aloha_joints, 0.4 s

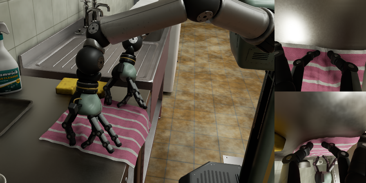R joints 104 -21 -120 58 -26 20 20, 562 345 22, 12 60 -79, -98 19 -1, 20, tips 0 -28 145, 23 100 132, 0 10 147, -23 98 133. L joints -59 140 22 63 -60 24 -80, 613 598 24, 5 29 -95, 99 -17 0, 17, tips 0 28 146, 23 -98 133, 0 -8 147, -23 -103 129. Torso joints 666. Camera 381 1247 529, 11 -89 -45, -99 -14 4
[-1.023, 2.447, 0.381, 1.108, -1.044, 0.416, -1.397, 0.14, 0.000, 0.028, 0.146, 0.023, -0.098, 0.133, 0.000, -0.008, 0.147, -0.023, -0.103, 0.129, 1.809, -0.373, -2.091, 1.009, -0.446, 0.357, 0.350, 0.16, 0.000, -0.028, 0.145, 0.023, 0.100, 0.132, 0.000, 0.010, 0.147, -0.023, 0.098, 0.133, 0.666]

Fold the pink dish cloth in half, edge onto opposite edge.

[-1.040, 2.456, 0.375, 1.093, -1.049, 0.430, -1.403, 0.00, 0.000, 0.021, 0.145, 0.023, -0.102, 0.129, 0.000, 0.000, 0.146, -0.023, -0.103, 0.129, 1.798, -0.381, -2.095, 0.995, -0.448, 0.375, 0.350, 0.00, 0.000, -0.020, 0.145, 0.023, 0.102, 0.129, 0.000, 0.001, 0.146, -0.023, 0.102, 0.129, 0.665]
